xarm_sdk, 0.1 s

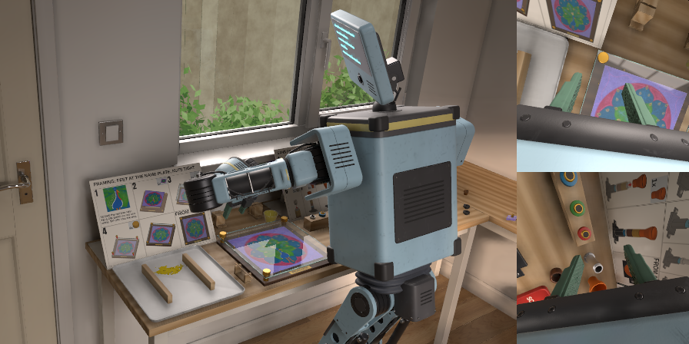R 424 -272 161, 43 0 -90, 90 5 43, 60. L 420 273 160, 42 2 -91, 9 -100 2, 60. Base. Camera -1055 1233 1051, 75 -54 -38, -55 -83 8
right.set_servo_cartesian([423.8, -271.5, 161.4, 154.7, 1.1, 92.9])
right.set_gripper_position(461)
left.set_servo_cartesian([420.0, 272.7, 160.4, 178.5, -24.8, 6.0])
left.set_gripper_position(463)
base.move(0.0, 0.0, 0.0)

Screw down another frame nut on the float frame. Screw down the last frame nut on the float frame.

finish()
